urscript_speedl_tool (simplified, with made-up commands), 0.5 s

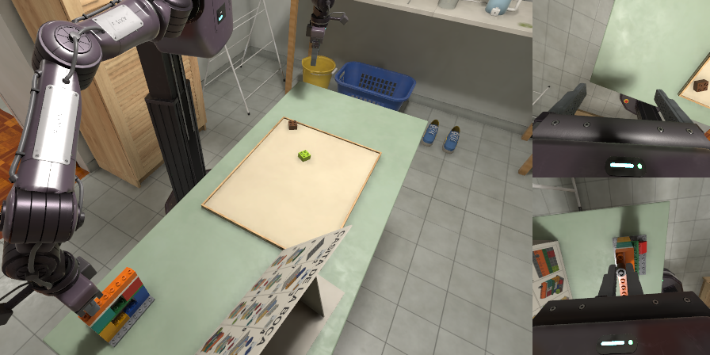R -338 635 241, 0 100 0, -85 0 52, 15. L 203 617 1227, 0 100 0, -22 0 -97, 110. Base. Camera 795, 1 74 68, 100 -1 0

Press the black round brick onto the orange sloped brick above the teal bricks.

right: speedl(in_tool([0.001, 0.000, 0.017, 0.00, 0.00, 0.00]), a=5)
right: rq_move(255)
left: speedl(in_tool([0.000, -0.001, 0.000, 0.00, 0.00, 0.00]), a=5)
left: rq_move(0)
set_base([0.000, 0.000, 0.000])
